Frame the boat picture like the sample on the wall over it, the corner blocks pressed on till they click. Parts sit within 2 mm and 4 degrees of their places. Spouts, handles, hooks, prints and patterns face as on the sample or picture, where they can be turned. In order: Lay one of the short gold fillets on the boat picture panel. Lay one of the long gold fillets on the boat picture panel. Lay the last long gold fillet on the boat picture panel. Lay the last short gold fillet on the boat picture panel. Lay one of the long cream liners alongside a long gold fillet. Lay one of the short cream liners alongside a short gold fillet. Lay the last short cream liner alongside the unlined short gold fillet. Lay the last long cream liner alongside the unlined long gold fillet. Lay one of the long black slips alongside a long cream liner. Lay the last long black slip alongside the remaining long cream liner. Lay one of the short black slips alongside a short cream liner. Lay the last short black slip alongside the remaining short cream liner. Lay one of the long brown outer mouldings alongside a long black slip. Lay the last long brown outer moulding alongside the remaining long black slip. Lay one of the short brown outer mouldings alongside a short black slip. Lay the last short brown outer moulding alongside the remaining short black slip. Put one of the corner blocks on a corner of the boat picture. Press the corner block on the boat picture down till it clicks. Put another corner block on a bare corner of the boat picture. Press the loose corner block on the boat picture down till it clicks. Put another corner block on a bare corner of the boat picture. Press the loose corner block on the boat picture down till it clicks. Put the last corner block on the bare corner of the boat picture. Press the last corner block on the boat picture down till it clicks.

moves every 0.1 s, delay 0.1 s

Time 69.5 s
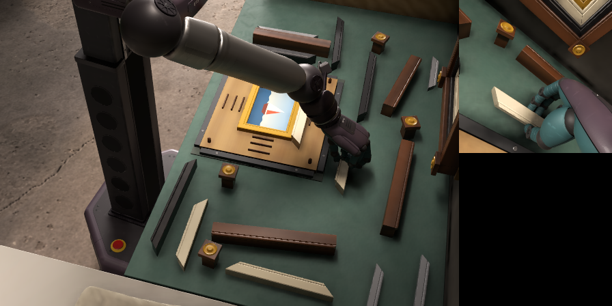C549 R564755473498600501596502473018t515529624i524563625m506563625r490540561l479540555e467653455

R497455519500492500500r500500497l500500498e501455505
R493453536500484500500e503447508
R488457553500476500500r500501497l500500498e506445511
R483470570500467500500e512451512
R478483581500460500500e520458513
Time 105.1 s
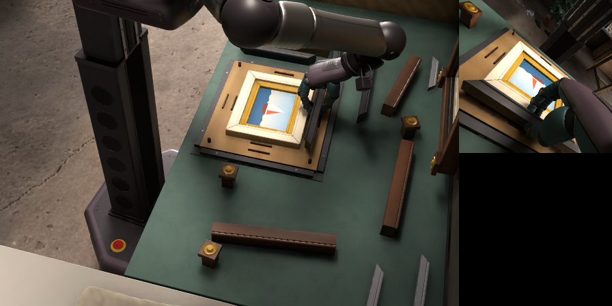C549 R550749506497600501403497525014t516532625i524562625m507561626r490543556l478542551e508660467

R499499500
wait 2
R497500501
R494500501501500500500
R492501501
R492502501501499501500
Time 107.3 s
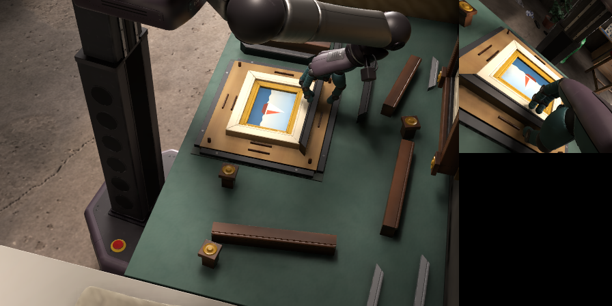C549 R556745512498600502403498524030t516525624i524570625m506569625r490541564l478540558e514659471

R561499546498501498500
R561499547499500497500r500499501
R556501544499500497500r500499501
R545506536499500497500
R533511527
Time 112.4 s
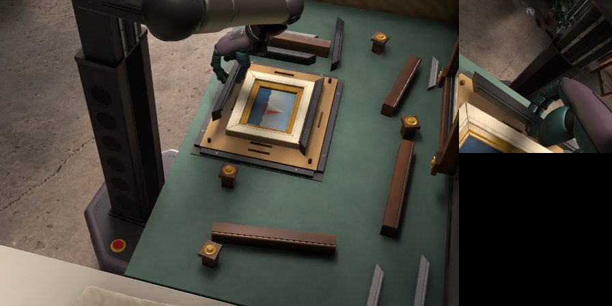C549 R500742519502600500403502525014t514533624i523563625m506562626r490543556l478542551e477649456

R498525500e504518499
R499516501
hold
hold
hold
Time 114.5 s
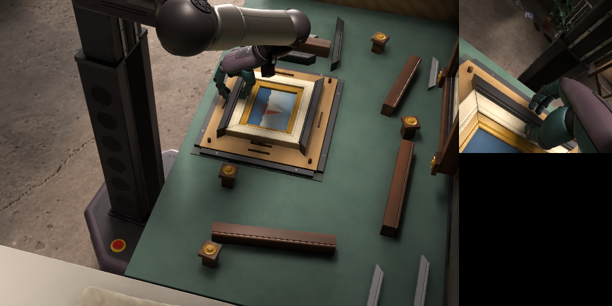C549 R503750517498600502403497524026t515527624i523569625m506569625r490542558l478541552e482655457

R508482516500486500500t500499500i500498500m500499500r500499502l500499502
R514486527500476500500t500502500r500500502l501498503e549502515
R520492536500467500500l501499503e570509527
R525497545500459500500r500500502e586513540
R528499550499453500500r500500502e592514553
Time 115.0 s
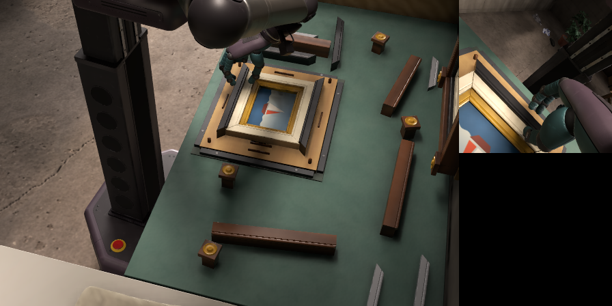C549 R509745528497600501401497490027t515526624i523568625m506568625r490541563l479539558e502655464

R529499554499450499500r500500502l500500501
R530499555499449499500r500500502l500500501
R529500555500449499500
R529500554500450499500r500499501e564495584
R527500551500453499500e552486583
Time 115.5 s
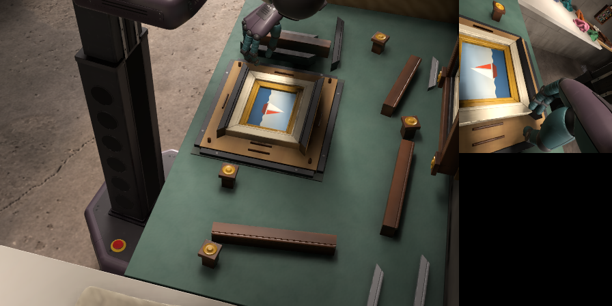C549 R520745547497600499426497433027t515526624i523568625m506568625r490541565l479539559e530658486

R525501547500457499500
R520505538500465500500
R514511528500473500500
R508514516500483500500
R503514508
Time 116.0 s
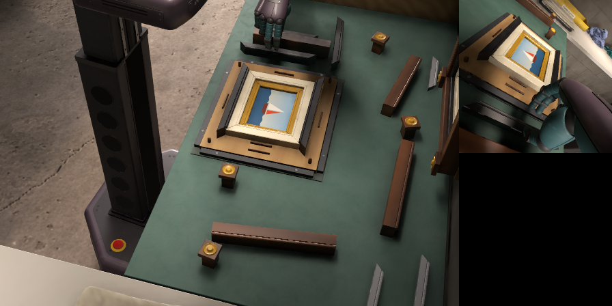C549 R529747563498600497469497405027t515526624i523568625m506568625r490540566l479539559e545655514

R501510503
hold
hold
R499500499
hold
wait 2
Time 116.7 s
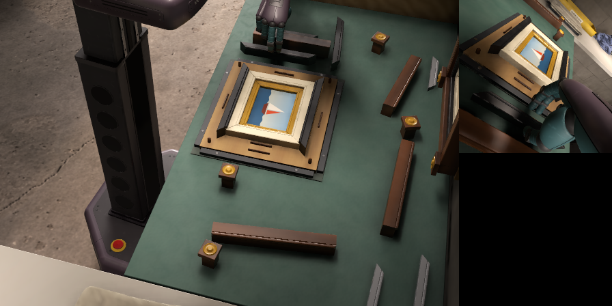C549 R530750564499600498474497404027t515526624i523568625m506568625r490540566l479539559e547657518

R499505498500499499500
R499510497
R499514498
R499513499
hold
R499504499t500503500i500495500m500495500
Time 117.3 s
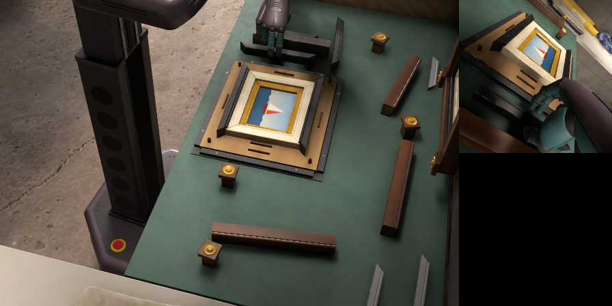C549 R530754564499600497474497403027t515526624i523568625m506568625r490540566l479539559e547659519

hold
Rt500503500i500495500m500495500
Rt500503500i500495500m500495500
Rt500503500i500495500m500495500
Rt500498500i500495500m500495500
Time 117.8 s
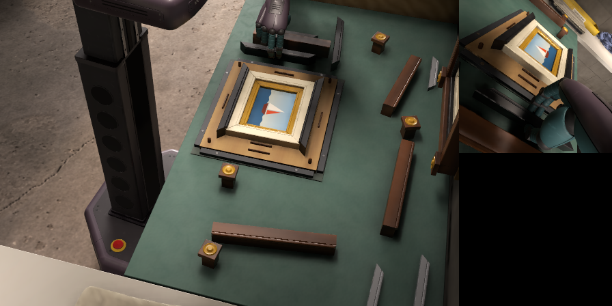C549 R530755564499600497474497403019t515529624i523562626m506563625r490540566l479539559e547660519

Rt500504499i500498499m500499499
Rt501514497i499496498m500496498r500501498l500501498
Rt502523493i499493497m500494496r500500497l501500497
Ri498491497m499492496l501500497
R499498500t502521493i498489496m499489495r500500497l501500497
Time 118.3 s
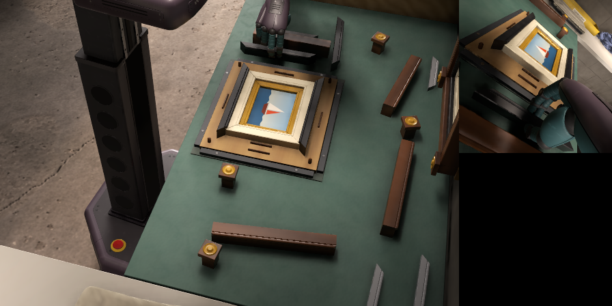C549 R530755564499600497474497403015t515531624i524561625m507561625r490540563l479539557e547660519

R499491499i498488496r500500497e499497495
R499482498t502520493l500500498
R500472490m500490496r500500497l500500498
R501466481
R503469466r499501497l500501498
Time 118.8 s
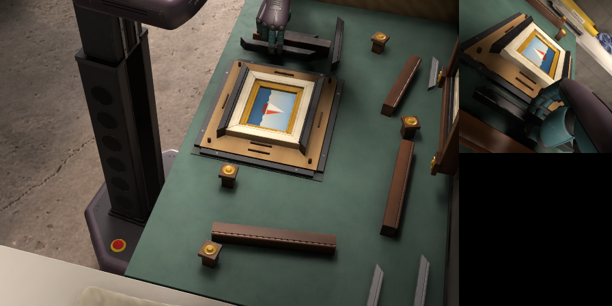C549 R530751563499600498474497403014t515531624i523560625m506560625r491540560l479539554e546657517

R505477453e480472455
R505488448e477477454
R504496451r500501499l500501499e477485458
R503506464
R501513477
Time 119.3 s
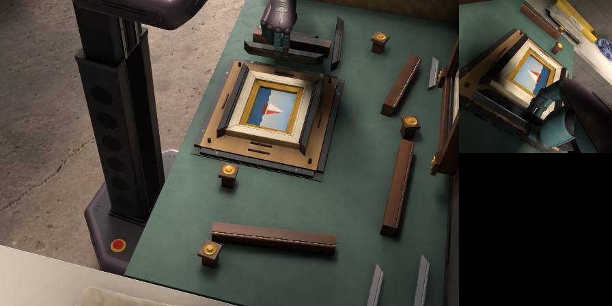C549 R532743547499600498474498403014t515531624i524560625m507560625r490541557l479540552e539647501

R500517489r500501499l500501499
R499516495
R499511499
hold
hold
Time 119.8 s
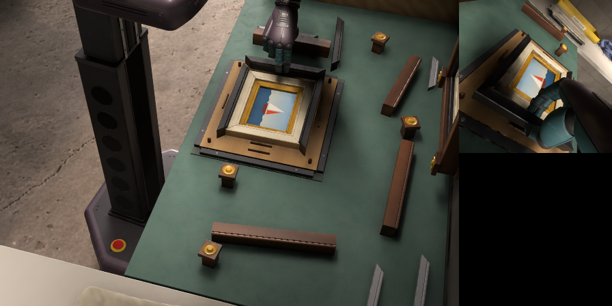C549 R533748541499600498474497403014t515531624i524560625m507560625r490542556l478542551e537649498

hold
hold
R498500497
R497501494
R497502492499500499500
R496502491
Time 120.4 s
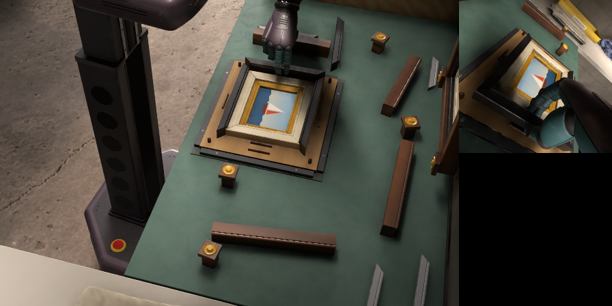C549 R533749540499600498474497403014t515531624i524560625m507560625r490542556l478542551e537649497

R497502493
hold
R498502498
R499502499t502516495i499492497m499492496r500501500
R499502499t501505499i500497499m500497499
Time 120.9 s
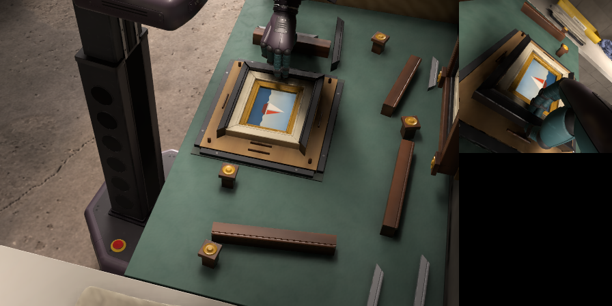C549 R532750538500600497474497403015t515531624i524560625m507560625r490542556l478542551e537649496

R499502500t500499500i500501500m500501500r500499500
Rt500497500i500503500m500503500r500499500
R499499500t500496500i500505500m500505500
R499494500t500495500i500508500m500508500r500499504l500498504
R500488501500498500500t500497500i500508500m500508500l500499503
